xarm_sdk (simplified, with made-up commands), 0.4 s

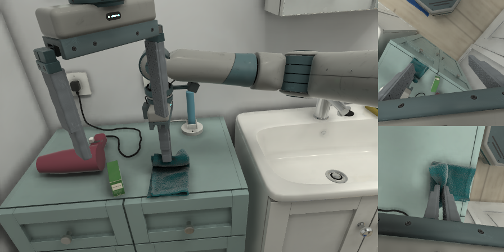R 672 -247 68, -3 3 -100, -66 75 4, 8. L 520 -53 312, 0 0 -100, 0 100 0, 128. Camera 227 117 500, 60 -62 -51, -74 -67 -6
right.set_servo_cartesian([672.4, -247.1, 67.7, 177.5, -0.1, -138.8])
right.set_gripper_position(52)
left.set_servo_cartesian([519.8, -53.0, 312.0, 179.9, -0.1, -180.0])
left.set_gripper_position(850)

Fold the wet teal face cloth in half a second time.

right.set_servo_cartesian([656.4, -225.4, 66.4, 177.1, 0.3, -138.8])
right.set_gripper_position(39)
left.set_servo_cartesian([519.7, -52.8, 312.0, 180.0, -0.1, -180.0])
